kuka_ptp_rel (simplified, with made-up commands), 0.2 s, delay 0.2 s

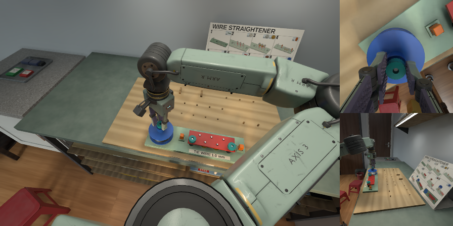R joints 50 105 -77 134 -70 89 -60, 534 115 871, 0 0 -100, -56 -83 0, 25. Torso joints 592. Base. Camera 231 16 1316, 62 13 -77, 21 -98 0

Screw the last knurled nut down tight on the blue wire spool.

PTP_REL {A1 0.00, A2 0.07, A3 0.05, A4 0.02, A5 0.11, A6 0.02, A7 24.41}
GRIP(13.8)
